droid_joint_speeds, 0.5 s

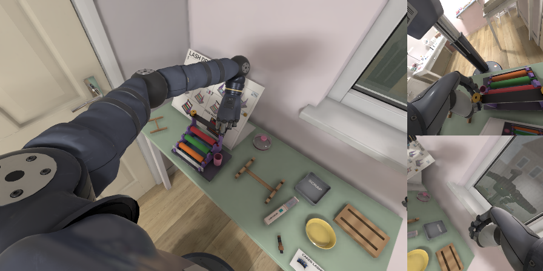R joints 42 86 -55 137 32 -43 59, 469 -270 288, 32 8 -94, 91 25 33, 0, tips 17 45 123, 24 54 125, 6 50 125, -10 42 60, -22 40 54. L joints 72 28 -81 54 102 -109 -135, 538 235 166, 0 1 -100, 96 28 0, 18, tips 14 -30 124, 23 -62 125, 6 -63 125, -10 -43 56, -22 -41 51. Torso joints 799. Base. Head 33 51. Camera 114 40 704, 52 34 -78, 54 -84 0

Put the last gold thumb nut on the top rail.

[0.00, 0.00, 0.00, 0.00, 0.00, 0.00, 0.00, 0.99, 0.000, 0.000, 0.000, 0.000, 0.000, 0.000, 0.000, 0.000, 0.000, 0.000, 0.000, 0.000, 0.000, 0.000, 0.000, 0.00, -0.01, 0.00, -0.01, -0.01, -0.01, -0.02, 0.97, 0.002, 0.001, -0.001, 0.000, 0.000, 0.000, 0.000, 0.000, 0.000, 0.000, 0.000, 0.000, 0.000, 0.000, 0.000, 0.000, 0.000, 0.000, 0.000, 0.00, 0.00]
